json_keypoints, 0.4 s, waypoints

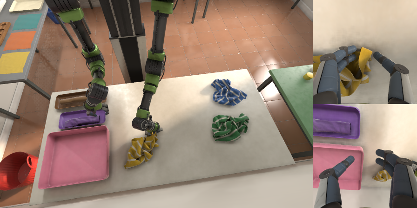R 424 -219 212, 0 0 -100, -18 98 0, 50, tips 0 -34 146, 12 33 147, -12 33 147. L 535 93 21, 0 0 -100, -1 100 0, 40, tips 0 29 145, 12 -28 146, -12 -28 146. Base. Camera 822 88 1057, -44 5 -90, 14 99 -1
{"right": {"points": [423.8, -219.5, 332.2, 430.3, -253.9, 212.2, 417.6, -184.8, 212.2], "thumb": [0.0, -34.0, 145.7], "index": [11.5, 33.5, 146.8], "middle": [-11.5, 33.2, 146.7]}, "left": {"points": [535.5, 92.9, 141.0, 535.0, 122.5, 20.9, 535.9, 63.0, 21.0], "thumb": [0.0, 28.8, 145.0], "index": [11.5, -27.9, 146.3], "middle": [-11.5, -27.6, 146.4]}, "base": [0.0, 0.0, 0.000]}

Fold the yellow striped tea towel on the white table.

{"right": {"points": [424.0, -219.5, 332.1, 430.5, -253.6, 212.1, 417.9, -185.1, 212.2], "thumb": [0.0, -33.7, 145.7], "index": [11.5, 33.2, 146.7]}, "left": {"points": [538.7, 95.6, 139.0, 538.2, 125.6, 19.0, 539.0, 65.3, 19.1], "thumb": [0.0, 28.5, 145.0], "index": [11.5, -27.7, 146.4], "middle": [-11.5, -28.3, 146.3]}}
